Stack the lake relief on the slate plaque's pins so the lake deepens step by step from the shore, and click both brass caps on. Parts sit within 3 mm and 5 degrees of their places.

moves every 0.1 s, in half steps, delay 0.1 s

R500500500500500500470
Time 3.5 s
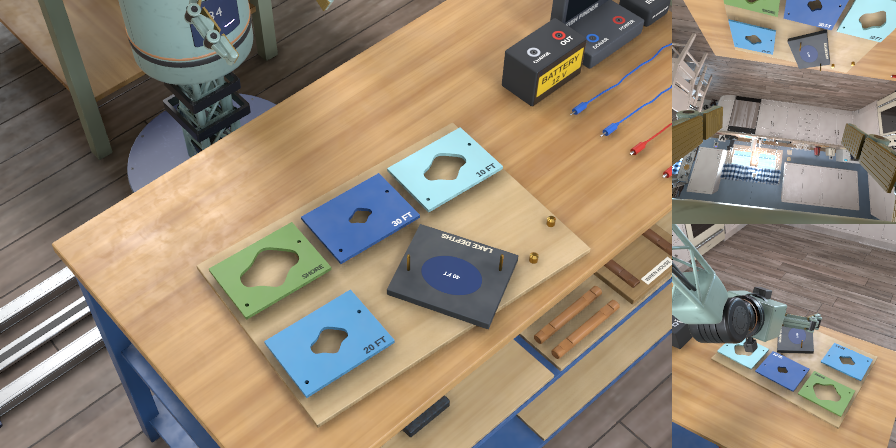C551 R472763556554554435577500563176e413616670

R502504499501498502500
R504512499504494502500
R510530497509488508500
R515548493514478515500
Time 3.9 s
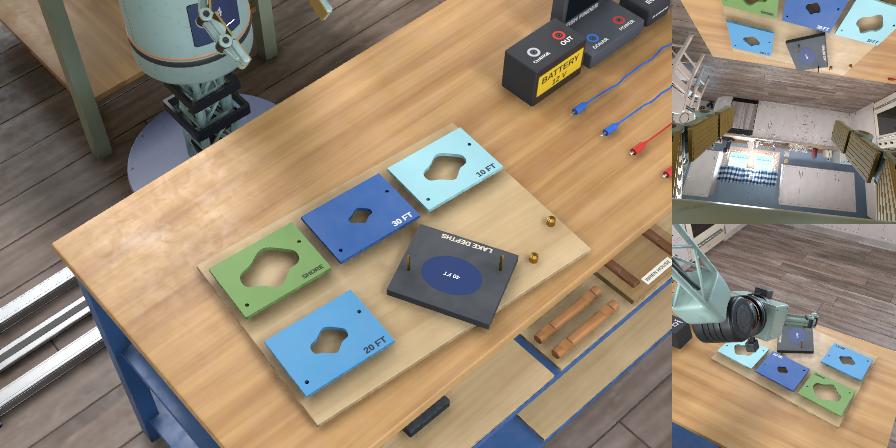C551 R472765556555556437575500566147e413617669

R518558491516474518500
R517562492519472518500
R521560494517472519500
R520562493516472521500
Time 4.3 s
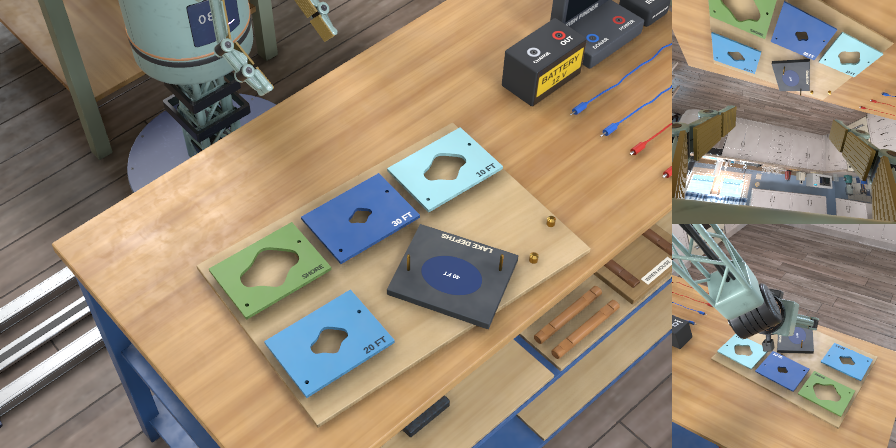C551 R476777554557569456562500579146e415620658

R520564493514472522500
R520566493513472523500
R521568491511470524500
R522570493509470526500
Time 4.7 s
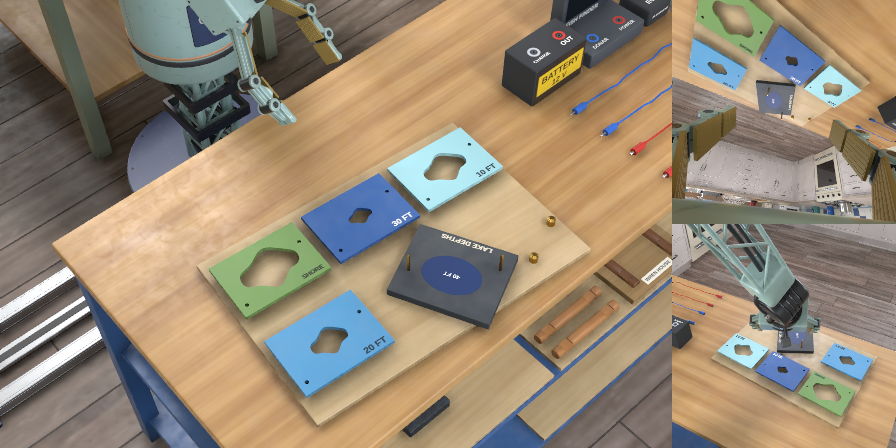C551 R480791553552581475544500590146e420626643

R521572491509470526500
R522570493508468527500
R521568491506468531500
R522568493504466532500
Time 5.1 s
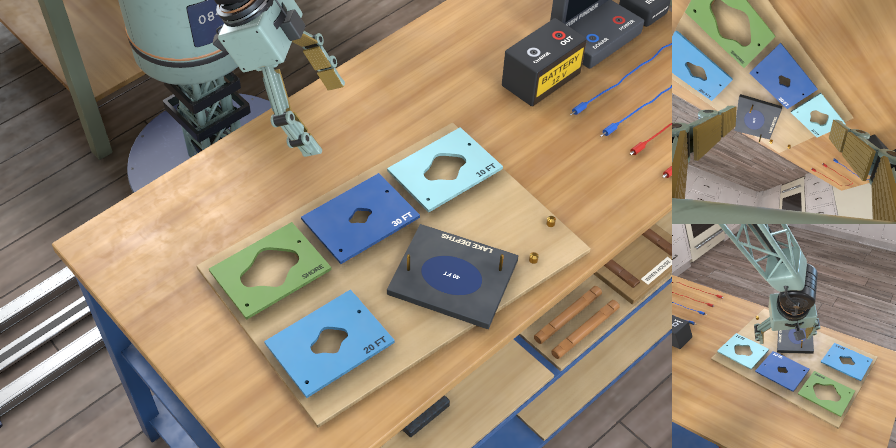C551 R485806551540591492521499598146e429634629

R520566493501466532500
R518566491498464534500
R521564494496462538500
R521566494495460539500
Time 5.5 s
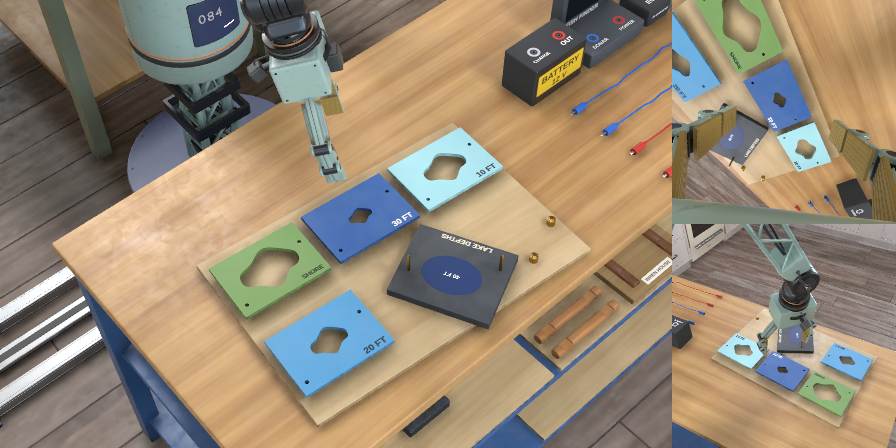C551 R489820549518598501495499600146e442644617

R520566493490458540500
R518566491487456540500
R521564491483456538500
R521566491479456536500
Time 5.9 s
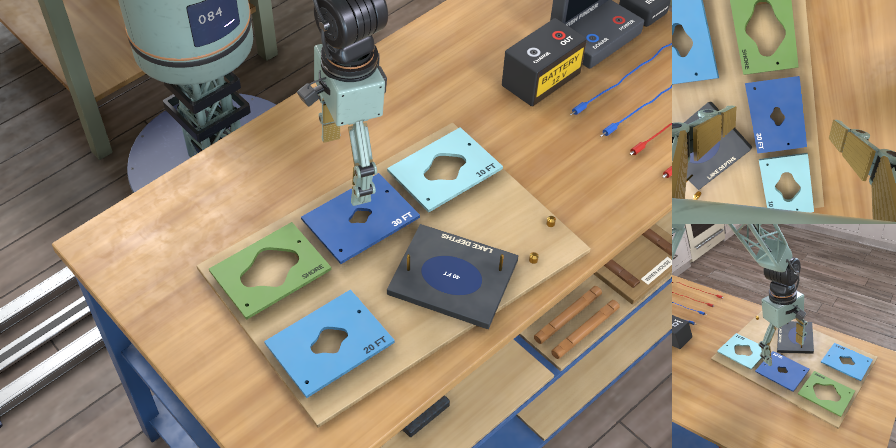C551 R493834547490599498464499593146e461656612

R516552495482466529500
R513534498486478518500
R504514499492488509500
R501504502
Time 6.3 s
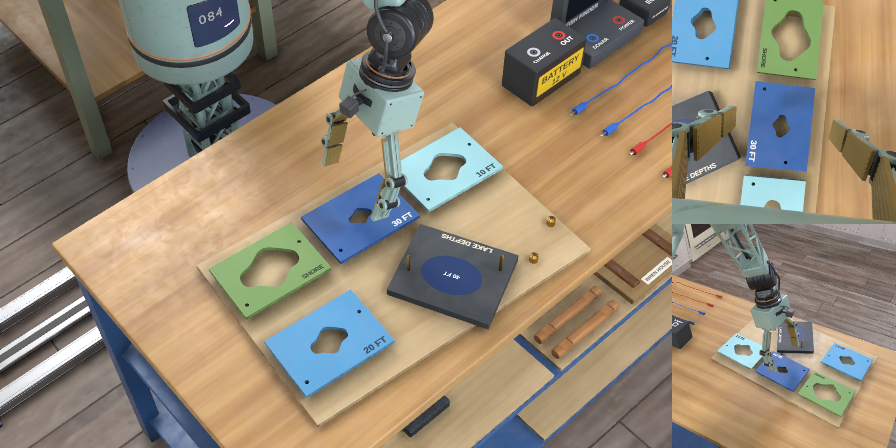C551 R497844545475595484445499583146e478665611

hold
hold
R498502501
R500514500
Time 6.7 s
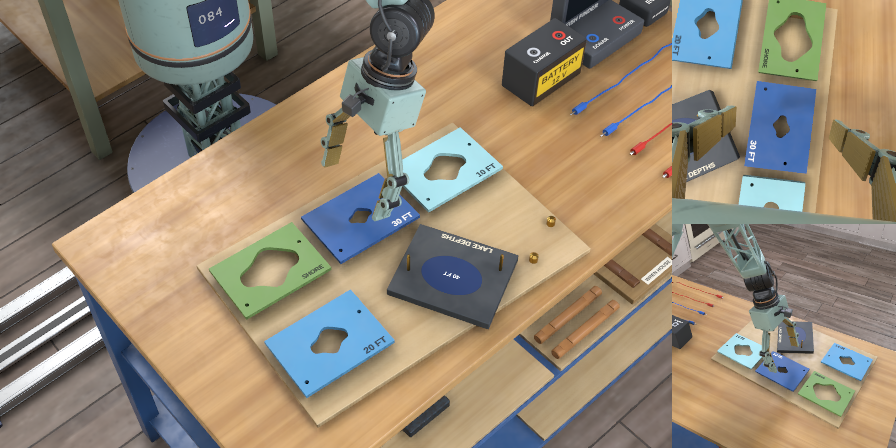C551 R497844545474595483444500583146e479666612

R501530502
R503550500
R503562500
R503564500
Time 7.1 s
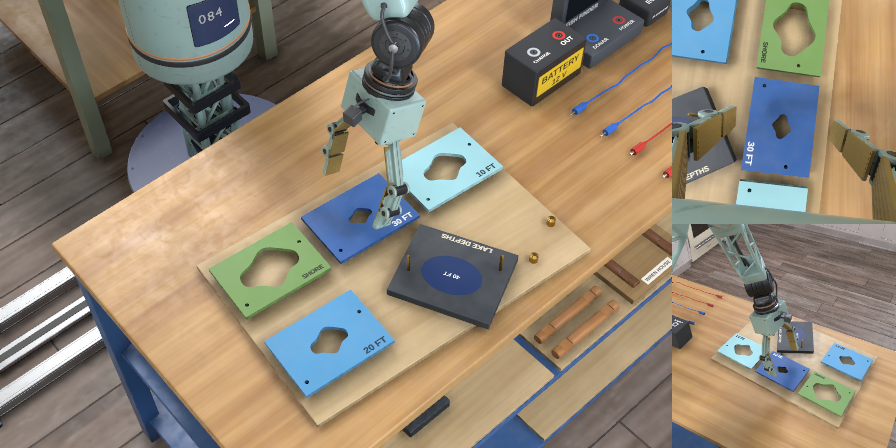C551 R497852546474595483444500583146e481670609

R501556502
R501540502
R500524500
R500510500
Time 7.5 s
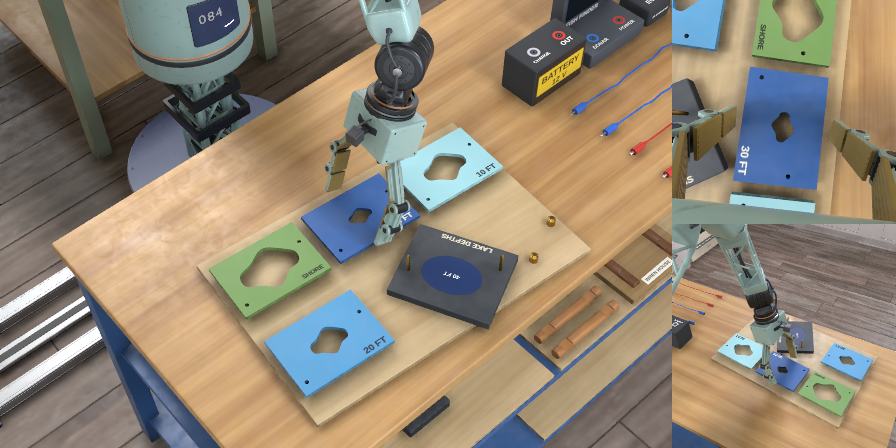C551 R497863546474595483444500583146e485678604

hold
hold
hold
R500500500500500500475
hold
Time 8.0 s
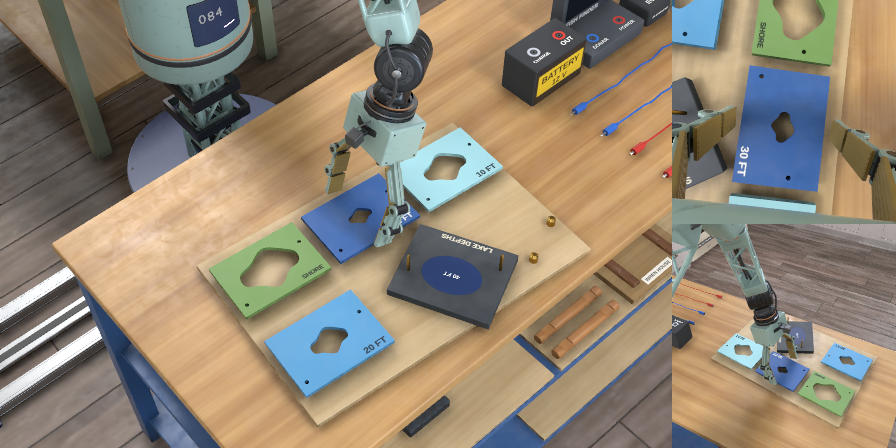C551 R497864546474595483444500583146e485679604

hold
hold
hold
hold
R500492500
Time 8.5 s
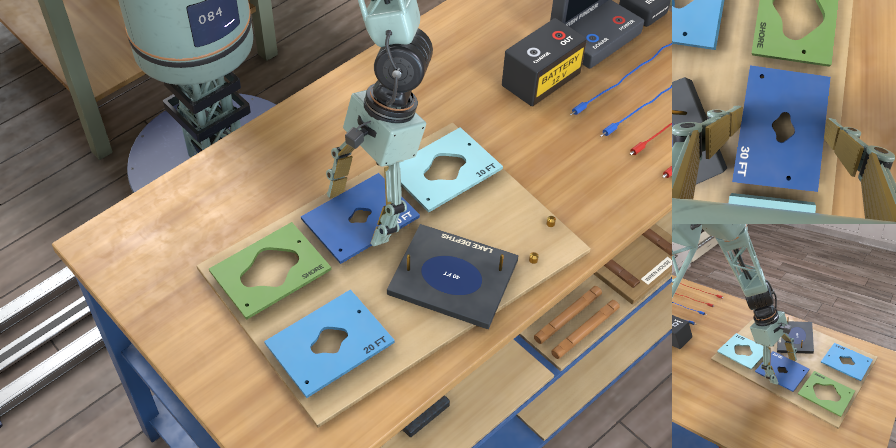C551 R497864546474595483444500583129e486679604

R500478500
R502456499500496500500
R505432496500490500500
R513432490500476500500
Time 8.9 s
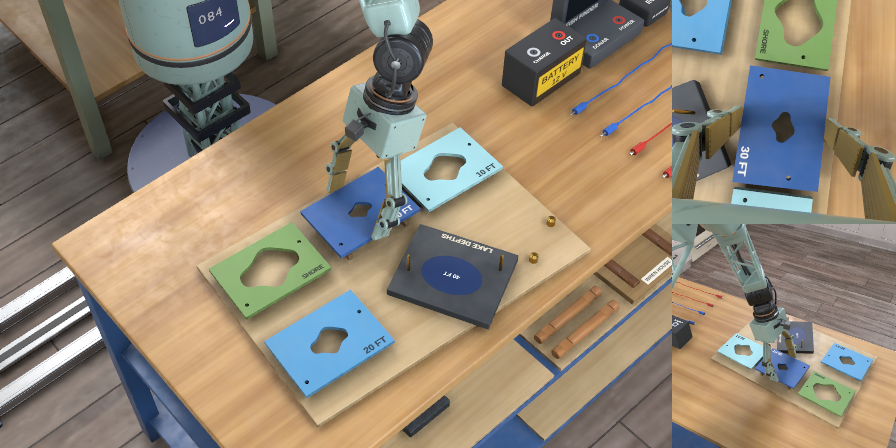C551 R498857545475595482442500581129e484675606

R521452481501456502500
R529478473501440502500
R534492472500434500500
R535498471499430498500
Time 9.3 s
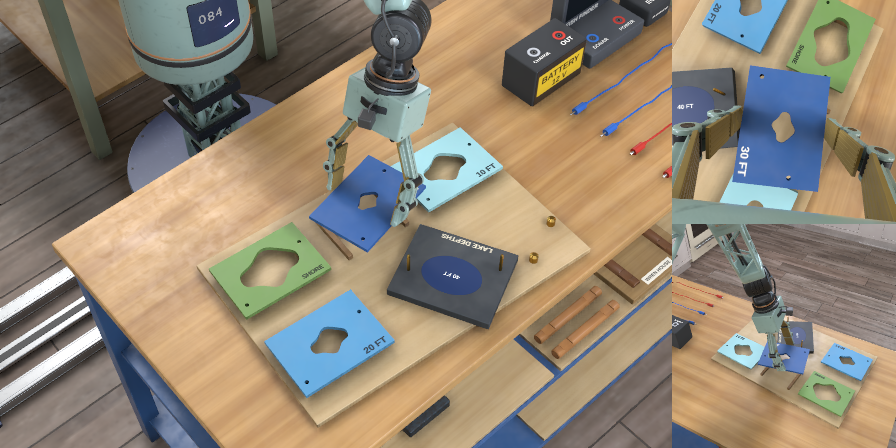C551 R502848541482595475418499557129e480668611

R535500471499430498500
R534498472499434498500
R531498471500440497500
R529500473500446497500
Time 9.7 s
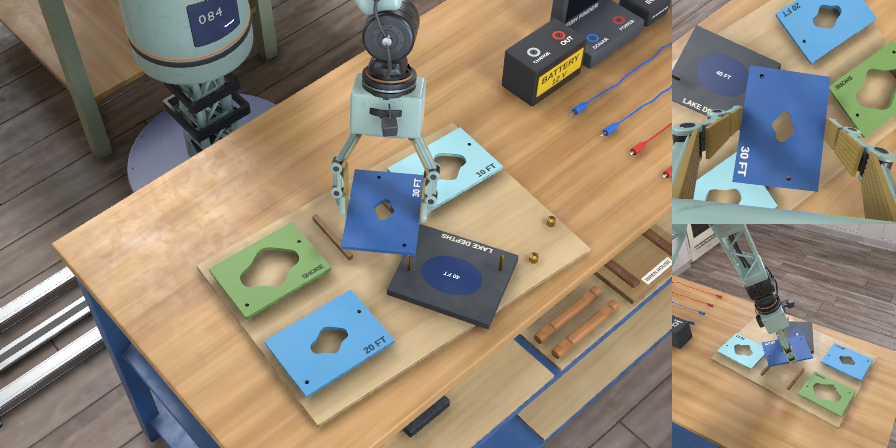C551 R510848535496595469400499510129e478667610

R531500474500454497500
R532498473499462498500
R531498471499466498500
R531500471499468498500
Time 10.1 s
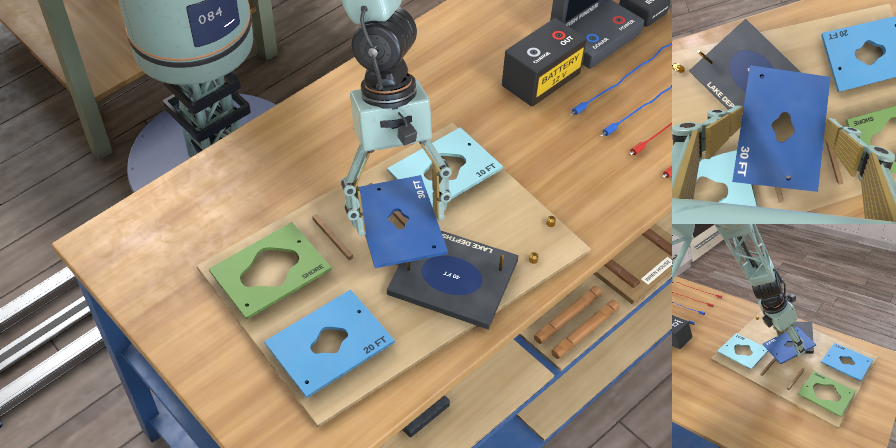C551 R516848529506595470403499477129e475668607

R531498471499470498500
R532500473499472498500
R534500472499472498500
R532500473500470497500
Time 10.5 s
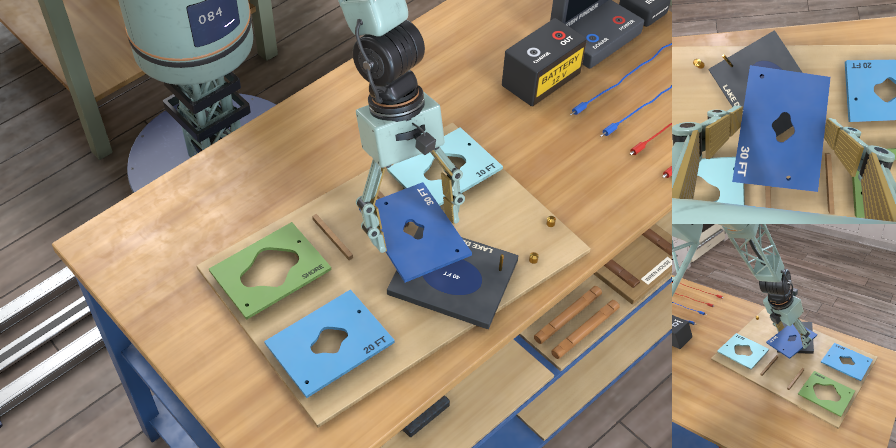C551 R523848523512595472410499456129e475671604

R532498473500468497500
R531500471499466498500
R532500473499464498500
R532500476499462498500
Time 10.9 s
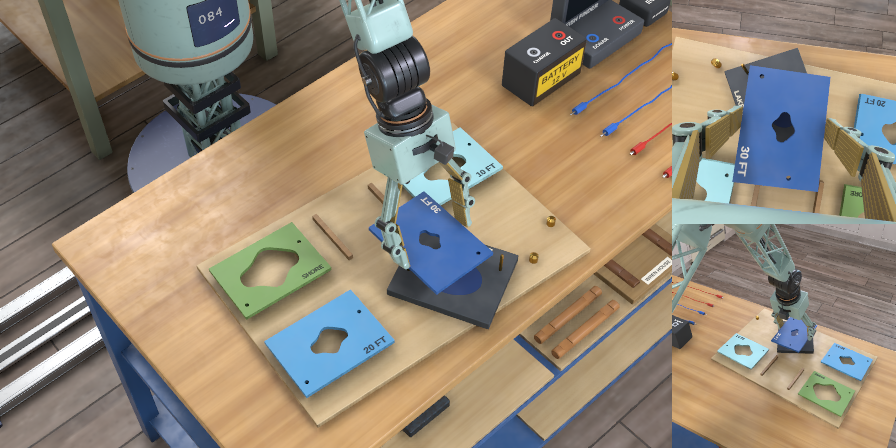C551 R530848517518595477423499436129e475675600

R532498476500458497500
R531498474499454496500
R527500477499456496500
R518500484499468498500
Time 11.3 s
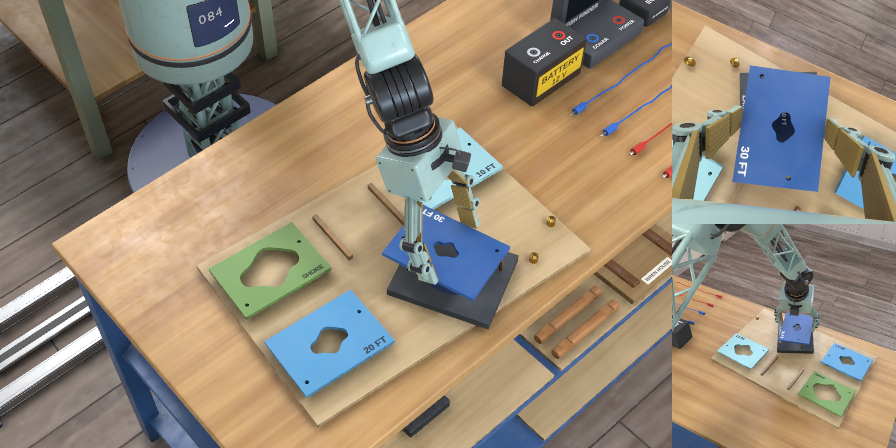C551 R537848512525595484447500415129e474680595

R510500493499482498500
hold
R500498500499498498500
hold
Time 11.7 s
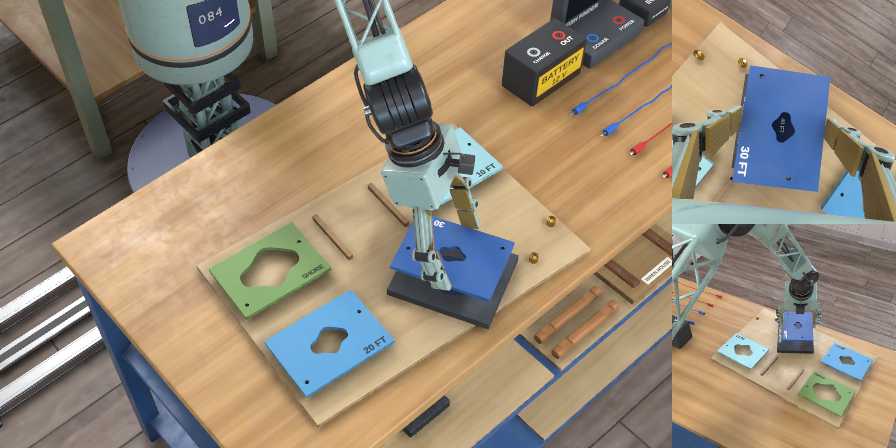C551 R539848510528595487457500410129e474683592

hold
R500506500
R500512500
R500514500
R500512500
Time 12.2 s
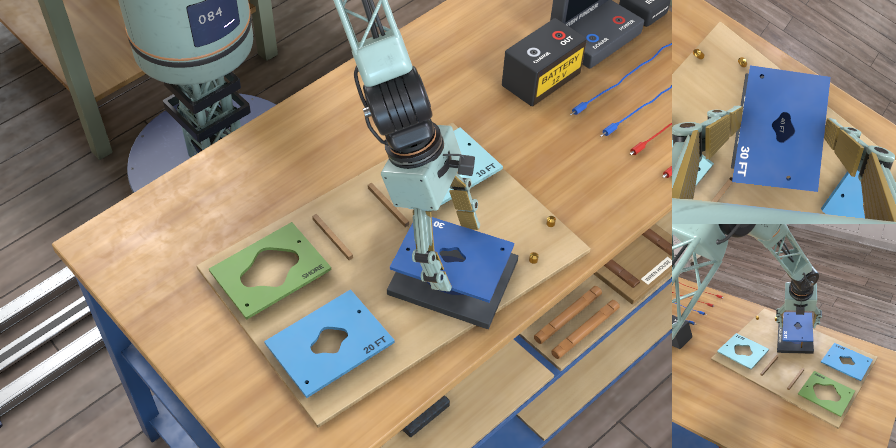C551 R539850510528595487458500409129e474684592

R500512500
R500514500
R500518500
R500524500
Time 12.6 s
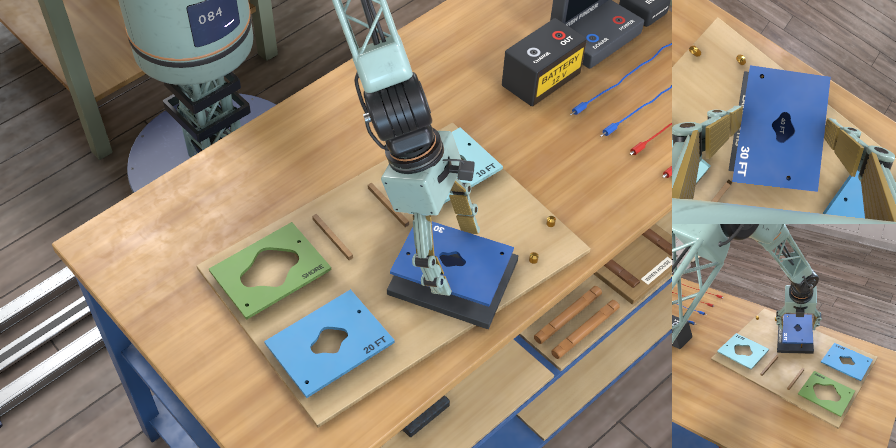C551 R539853510528595487458500409129e474685591

R500530500
R500528500
R500524500
R500524500
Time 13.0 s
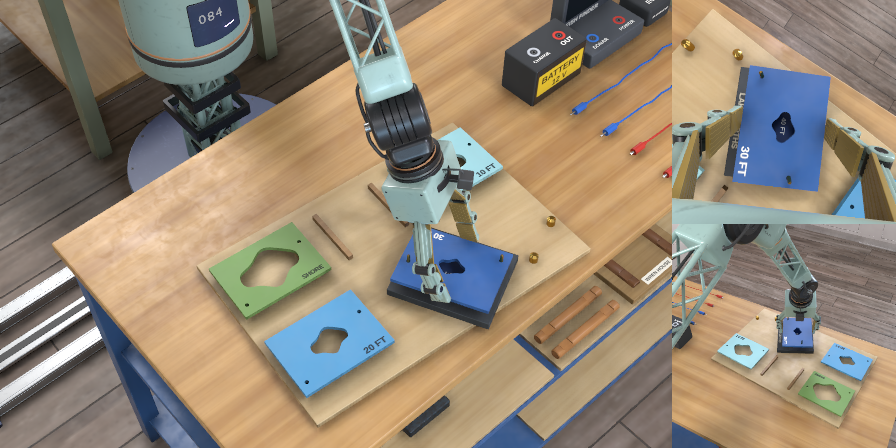C551 R539858510528595487458500409129e475689589

R500518500
R500512500
hold
hold
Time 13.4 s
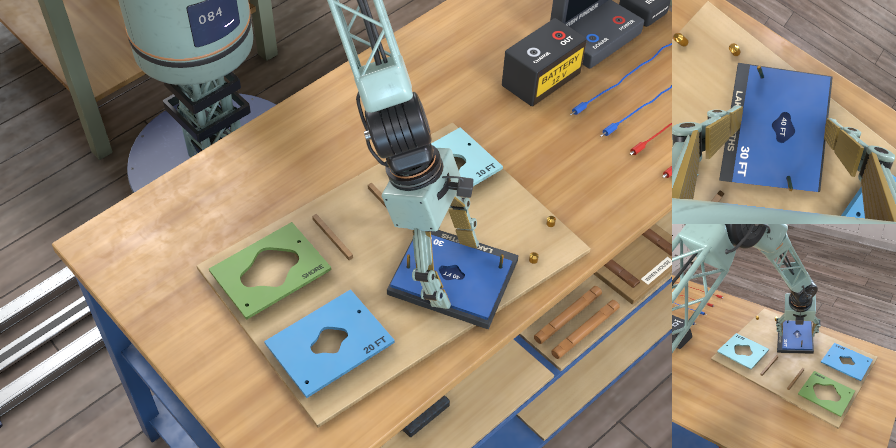C551 R539862510528595487458500409129e476692587

R500500500
hold
hold
hold
R500500500500500500516
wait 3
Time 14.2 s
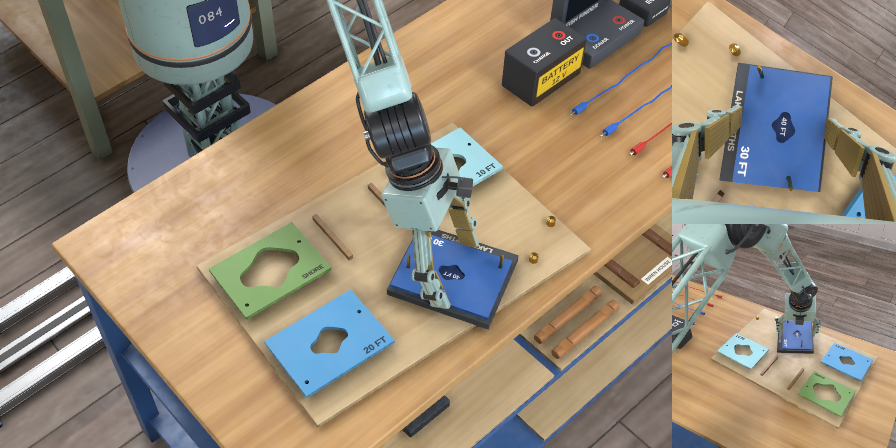C551 R539862510528595487458500409136e476692587

hold
R500490500
R500474500
R492448496500510500500
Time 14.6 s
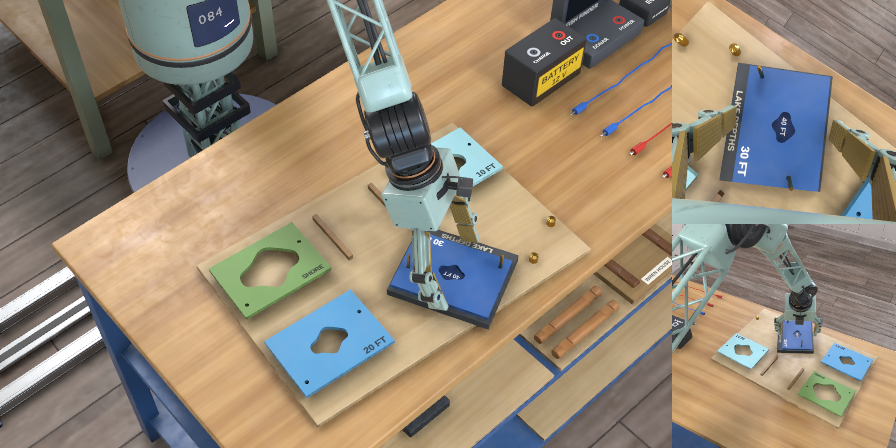C551 R539862510528595487458500409146e476691587

R482430489501522502500
R465436481501536502500
R454462472501546502500
R449484469500550500500
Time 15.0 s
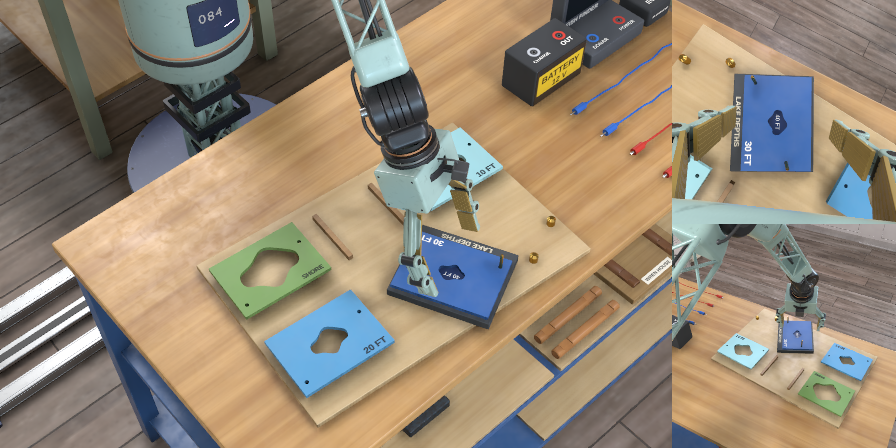C551 R535849508526595483444500417146e473682592

R446494468498550501500
R445498467498548501500
R445502467500548503500
R443500465500548503500
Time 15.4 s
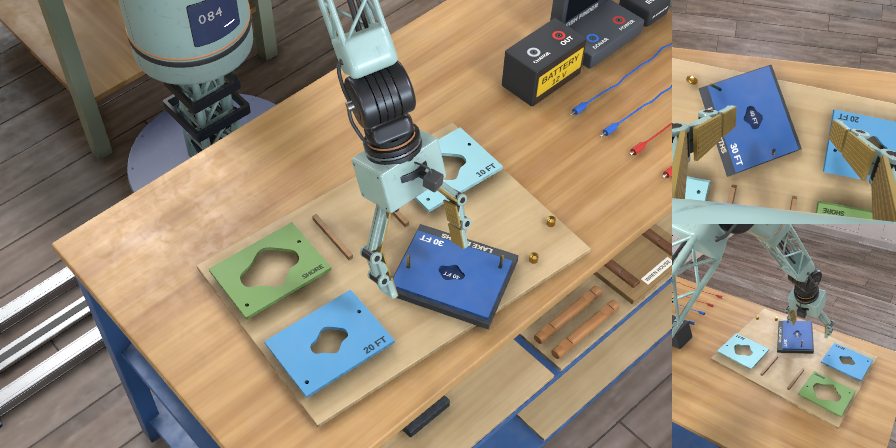C551 R524847502519595475418501442146e469679592

R445500467500548503500
R445500467500550503500
R445500467500552503500
R445500467498554504500
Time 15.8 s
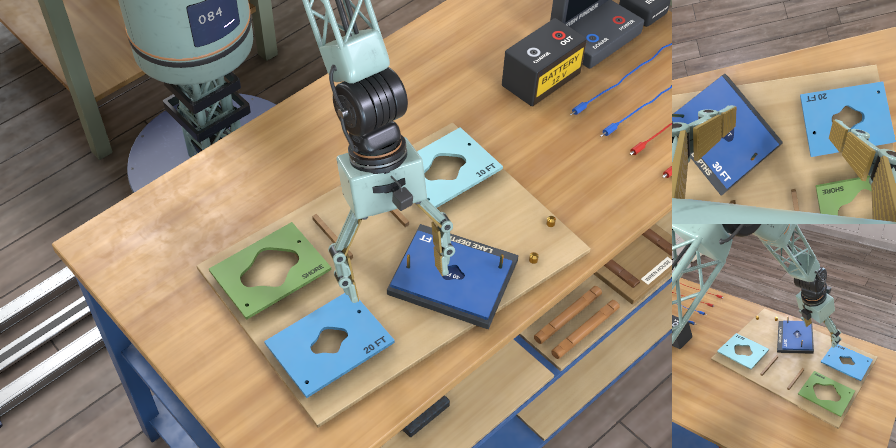C551 R512847495509595471403501475146e467680591

R446502468498558504500
R449502469500562503500
R446502468500566503500
R442504466498574504500
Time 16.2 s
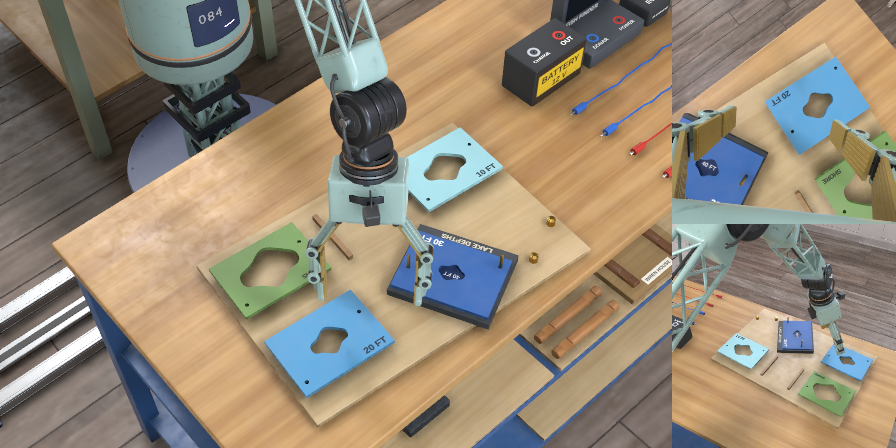C551 R500847488496595470401501517146e466683588

R441510465498578504500
R442528466500578503500
R447542470500570503500
R463540481498548504500
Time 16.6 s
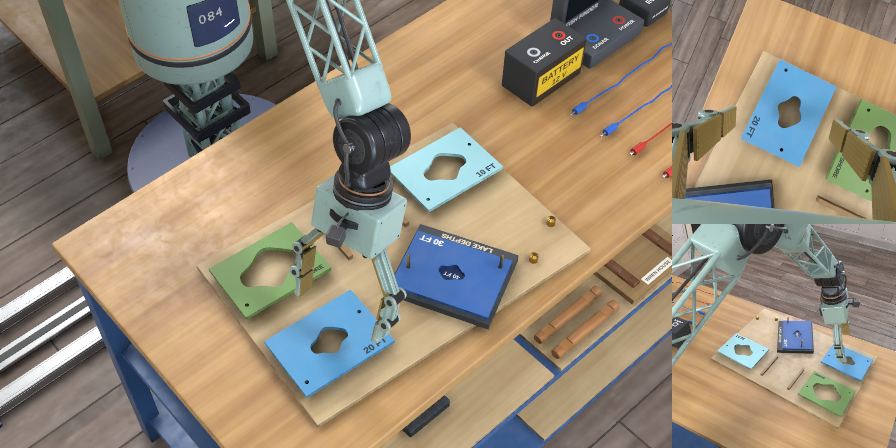C551 R488849481480596478426500567146e466692581

R480526490497526502500
R493510498
hold
hold
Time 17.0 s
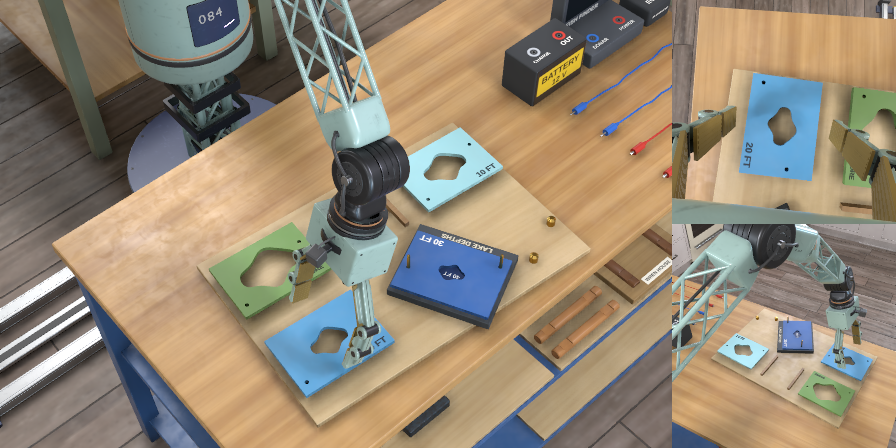C551 R483855478475595483444500583146e466700576

hold
R500512500
R500526500
R500536500
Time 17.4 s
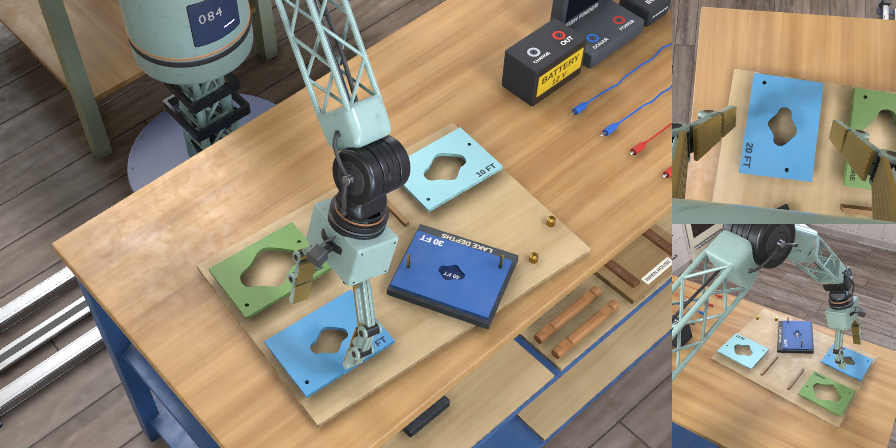C551 R483855478475595482444500583146e466700576

R500534500
R500526500
R500518500500500500500
R500508500
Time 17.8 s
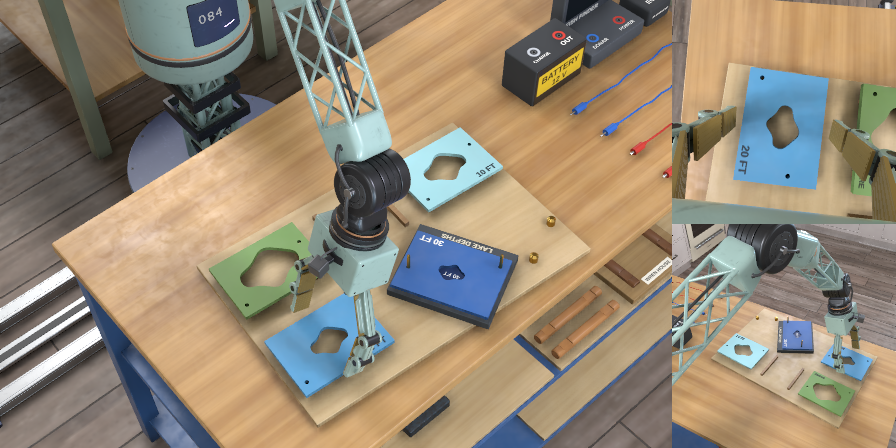C551 R483863478474595483444500583146e467705574

hold
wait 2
R500500500500500500475
hold
hold
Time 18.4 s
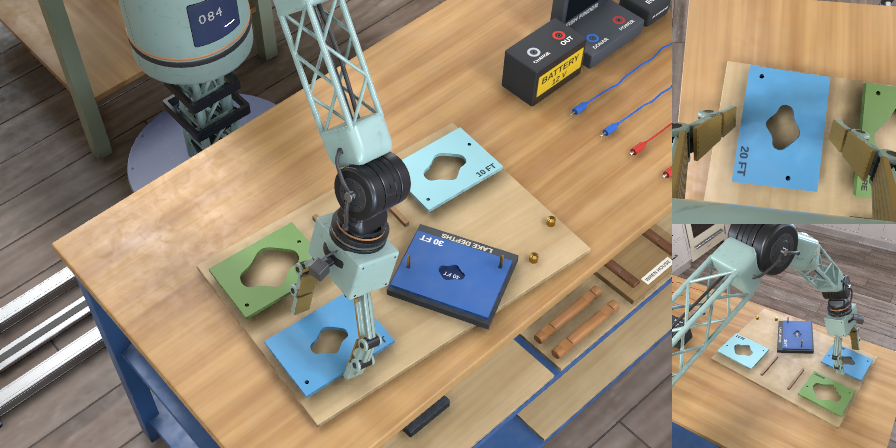C551 R483864478474595483444500583146e467706574

hold
hold
hold
R500492500
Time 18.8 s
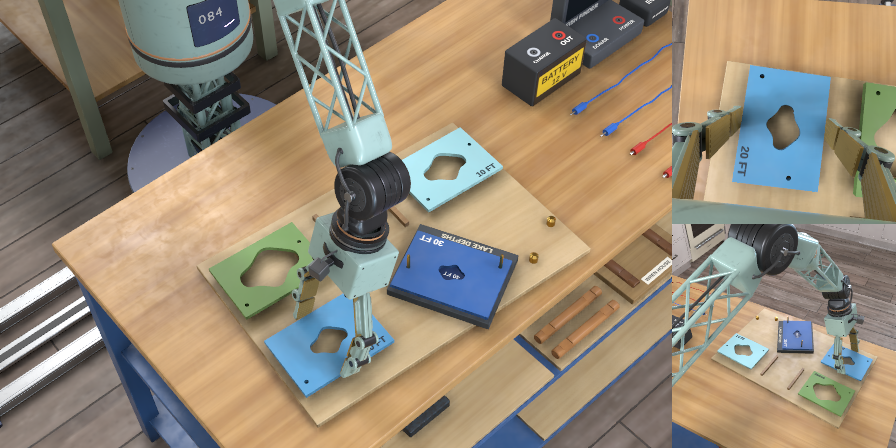C551 R483864478474595483444500583129e467706574

R500478500
R502456503500496500500
R509432506500490500500
R520432513501476502500
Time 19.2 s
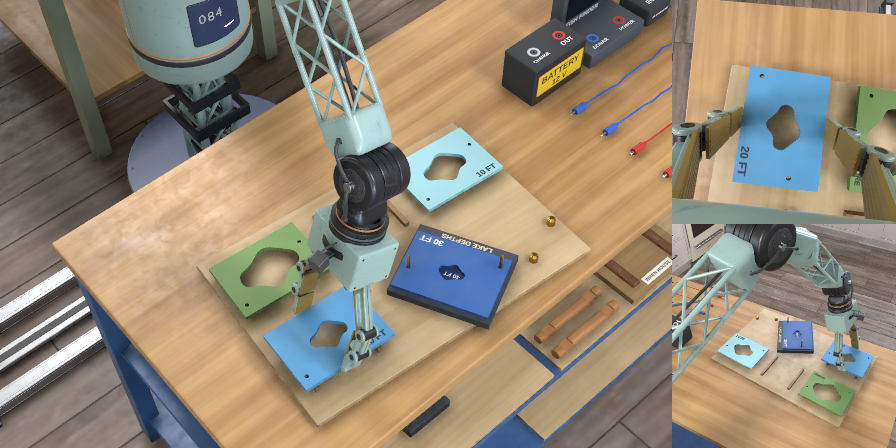C551 R483857479475595482442500581129e466702575

R536450521501456502500
R549478528501440502500
R555492533500432500500
R557496532502430499500
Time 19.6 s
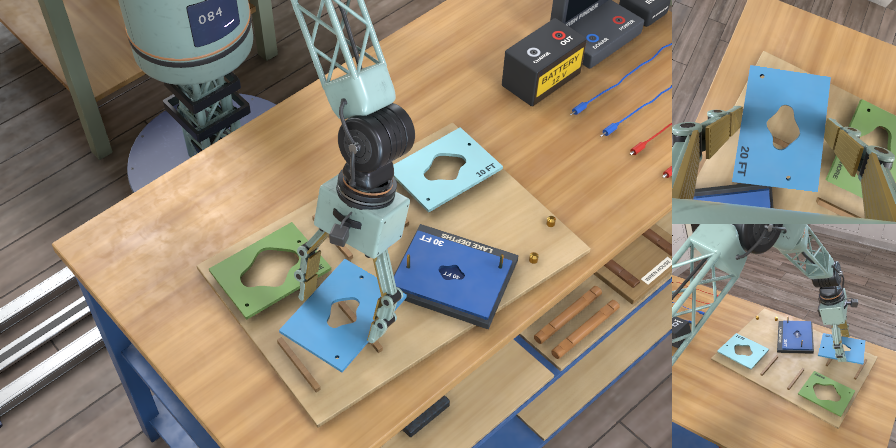C551 R491848483482595474417499556129e467691583

R557500532503428498500
R555498533503432498500
R551500531503438498500
R550500530503442498500
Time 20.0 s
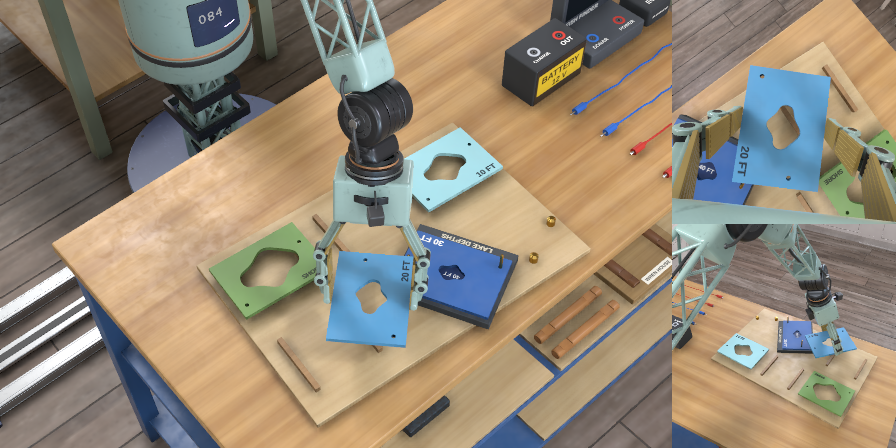C551 R503848490497595468400499507129e468683589

R552500528503446498500
R552500528502450499500
R551500531502452499500
R551502531502454499500
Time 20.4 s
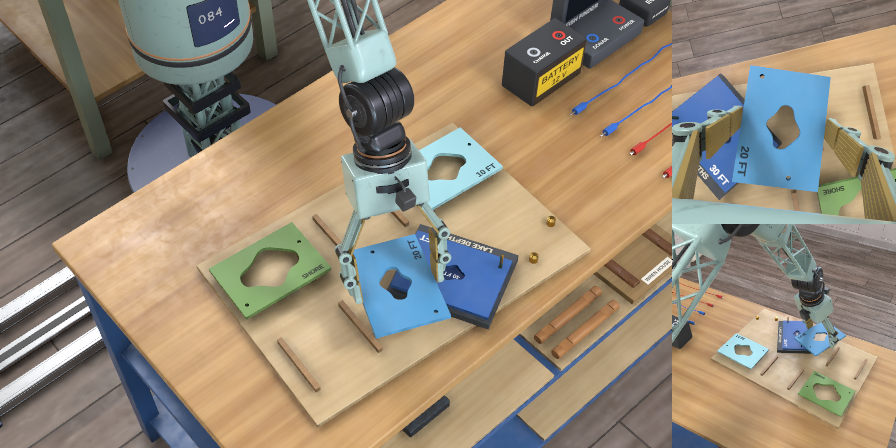C551 R514848496508595470405498468129e469681591

R553500530503454498500
R556500530503454498500
R553498530503452498500
R552498528500452497500
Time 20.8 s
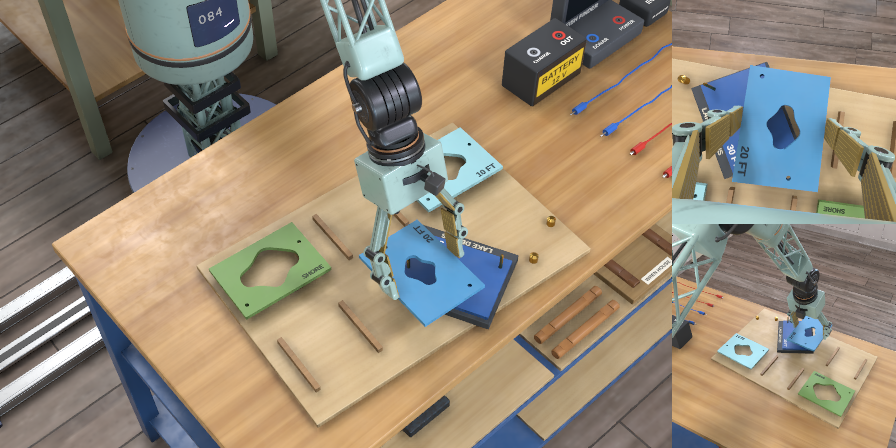C551 R526849503518595475422498438129e471680593

R550500530502450496500
R551500531503448498500
R541500524503458498500
R527500512503472498500
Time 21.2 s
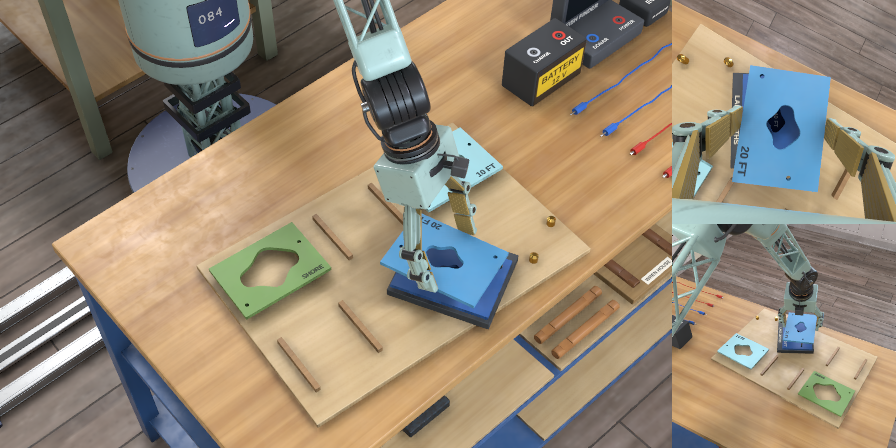C551 R536848509525595484450498413129e473681593

R512500506500486497500
R504500502500496497500
hold
hold
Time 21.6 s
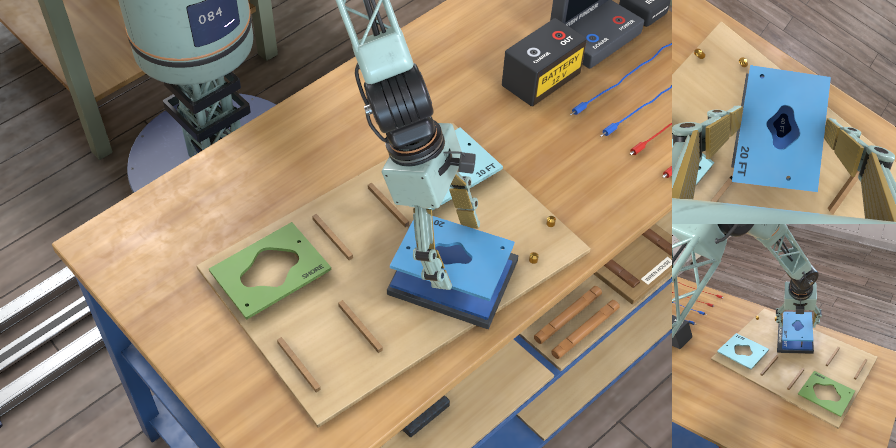C551 R539848511528595486458499409129e474683592

R500506500
R500510500
R500514500
R500512500
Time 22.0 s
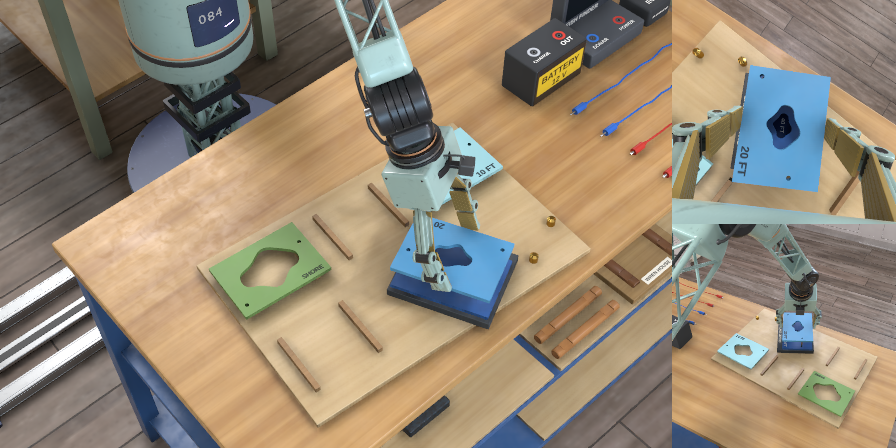C551 R539850511528595487458500409129e474683592

R499512498
R500516500
R500522500
R500528500
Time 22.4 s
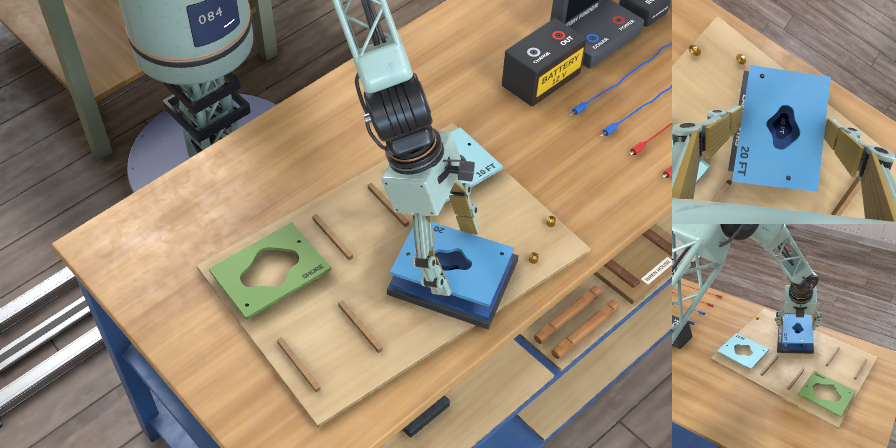C551 R539853511528595487458500409129e474685591

R500532500
R500528500
R500520500
R498510501
